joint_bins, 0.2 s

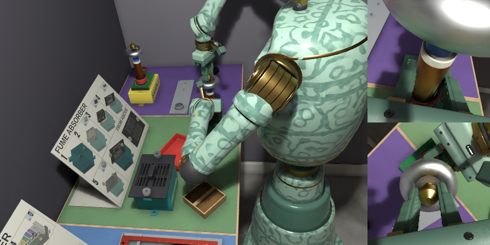R joints 116 22 -116 113 125 -79 114, 388 -71 1039, -1 0 -100, 12 99 0, 24. L joints 40 29 -73 108 52 -34 6, 389 -74 912, 26 -84 -48, -95 -30 0, 31. Torso joints 380. Base. Camera -147 921 1750, 44 -64 -64, -87 -47 -13

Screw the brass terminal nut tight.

134 125 122 129 128 135 159 27 128 128 128 128 128 128 128 47 128 128 128 128
